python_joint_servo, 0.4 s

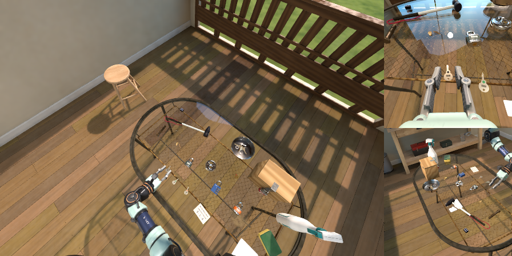R joints -108 -28 98 -58 -77 -74, 138 197 26, 78 28 -56, 34 -94 0, 31. Torso joints 304. Base. Camera 231 50 842, 21 34 -92, 85 -53 0
arm.servo_j([-1.889, -0.492, 1.708, -1.015, -1.350, -1.288])
arm.gripper.move(0.031)
torso.move(0.304)
base.move(0.000, 0.000, 0.000)

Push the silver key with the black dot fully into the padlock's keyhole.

arm.servo_j([-1.888, -0.486, 1.686, -1.018, -1.341, -1.274])
